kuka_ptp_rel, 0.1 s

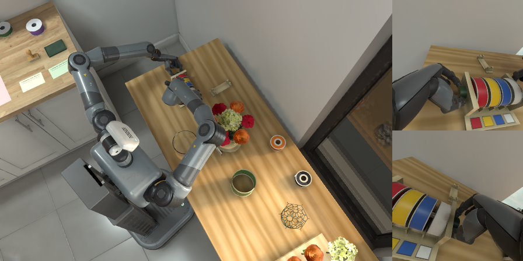R joints 114 21 -99 87 -104 77 -60, 514 118 55, 10 9 -99, 90 -43 5, 14, tips 17 25 123, 25 66 125, 6 45 64, -14 43 56. L joints 84 96 -99 101 148 -36 3, 559 305 50, -18 -68 -71, -98 8 17, 11, tips 17 -28 123, 25 -67 125, 6 -45 63, -14 -42 57. Torso joints 579. Base. Camera 42 -502 1558, 22 30 -93, 73 -68 -4

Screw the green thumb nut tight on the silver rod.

R: PTP_REL {A1 -0.47, A2 0.35, A3 0.31, A4 -0.45, A5 0.69, A6 -0.31, A7 -1.01}
R: GRIP(0.4)
L: PTP_REL {A1 -4.25, A2 0.63, A3 3.60, A4 -0.17, A5 5.68, A6 1.26, A7 -7.83}
L: GRIP(0.0)
